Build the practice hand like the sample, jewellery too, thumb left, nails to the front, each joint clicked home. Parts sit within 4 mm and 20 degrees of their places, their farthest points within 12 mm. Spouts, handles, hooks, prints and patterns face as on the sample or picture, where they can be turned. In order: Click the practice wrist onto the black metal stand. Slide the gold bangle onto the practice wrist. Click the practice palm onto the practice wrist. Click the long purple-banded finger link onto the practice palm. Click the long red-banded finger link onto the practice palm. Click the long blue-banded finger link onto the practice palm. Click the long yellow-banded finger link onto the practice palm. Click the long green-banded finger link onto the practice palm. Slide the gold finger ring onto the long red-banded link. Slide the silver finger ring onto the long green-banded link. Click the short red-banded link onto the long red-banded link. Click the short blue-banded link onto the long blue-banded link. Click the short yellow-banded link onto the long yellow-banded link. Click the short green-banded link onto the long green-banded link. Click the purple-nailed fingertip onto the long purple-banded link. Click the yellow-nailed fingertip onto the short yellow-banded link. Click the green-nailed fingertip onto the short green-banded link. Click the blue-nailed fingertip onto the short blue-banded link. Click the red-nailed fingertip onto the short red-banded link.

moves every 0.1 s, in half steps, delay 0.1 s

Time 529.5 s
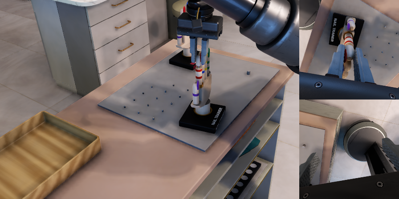C533 R637613544500600500598500479110e696528556 L524617470497600501409497542017e496530417

L500510500
hold
hold
hold
L498516501
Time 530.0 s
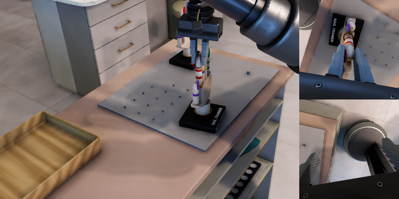C533 R637613544500600500598500479110e696528556 L524618470497600502409497542017e496531418

L496522500
L496526500
L496530500
hold
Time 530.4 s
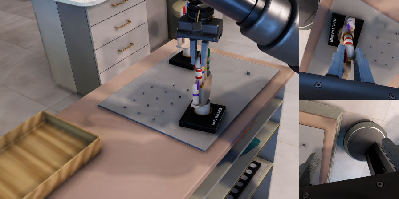C533 R637613544500600500598500479110e696528556 L524619470497600502409496542017e495531418

hold
hold
L500512500
L502504499
L502500499
